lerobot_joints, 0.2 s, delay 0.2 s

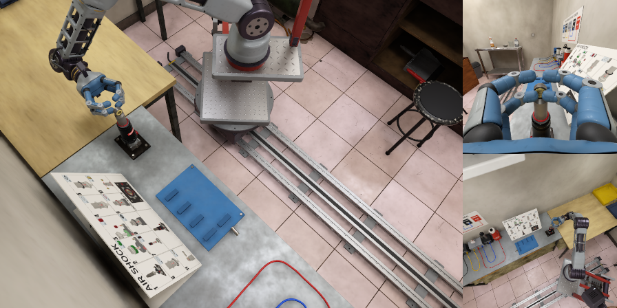R joints 74 54 90 -115 -108 122, 616 -414 1039, 69 72 1, 72 -69 0, 8, tips 18 -12 130, 18 12 131, -18 11 130, -18 -11 130. Torso joints 423. Base. Camera 1178 -113 1907, -43 5 -90, 0 100 6
{"j1.pos": 74.3, "j2.pos": 54.1, "j3.pos": 90.3, "j4.pos": -115.4, "j5.pos": -107.7, "j6.pos": 121.7, "grip.pos": 7, "thumb_x.pos": 18.4, "thumb_y.pos": -12.5, "thumb_z.pos": 130.5, "index_x.pos": 18.4, "index_y.pos": 11.9, "index_z.pos": 130.6, "middle_x.pos": -18.4, "middle_y.pos": 10.6, "middle_z.pos": 129.9, "ring_x.pos": -18.4, "ring_y.pos": -10.7, "ring_z.pos": 130.1, "t1.pos": 423.5, "forward.pos": 0.0, "left.pos": 0.0, "turn_left.pos": 0.0}

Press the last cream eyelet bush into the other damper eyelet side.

{"j1.pos": 74.8, "j2.pos": 54.7, "j3.pos": 89.4, "j4.pos": -115.5, "j5.pos": -108.7, "j6.pos": 121.9, "grip.pos": 6, "thumb_x.pos": 18.4, "thumb_y.pos": -12.4, "thumb_z.pos": 130.5, "index_x.pos": 18.4, "index_y.pos": 11.8, "index_z.pos": 130.9, "middle_x.pos": -18.4, "middle_y.pos": 13.3, "middle_z.pos": 131.9, "ring_x.pos": -18.4, "ring_y.pos": -12.4, "ring_z.pos": 131.3, "t1.pos": 423.5, "forward.pos": 0.0, "left.pos": 0.0, "turn_left.pos": 0.0}
